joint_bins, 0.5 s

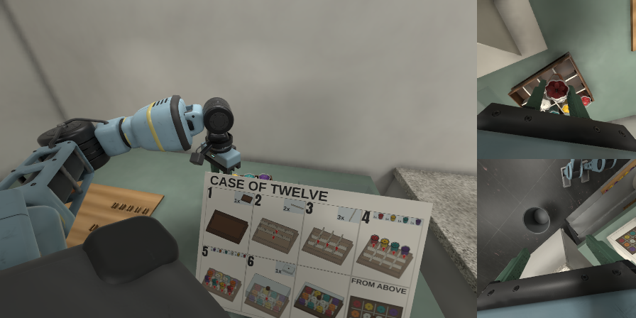R joints 119 74 -83 137 102 -98 64, 330 -303 189, 0 1 -100, 0 100 1, 110. L joints 97 70 -69 109 88 -98 35, 447 386 136, -1 -1 -100, 7 100 -1, 40. Torso joints 444. Base. Head 42 35. Camera 157 59 525, 61 55 -57, 67 -74 0

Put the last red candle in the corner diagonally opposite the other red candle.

129 128 128 128 129 128 129 255 143 54 119 68 114 121 140 75 128 128 128 128 128 128
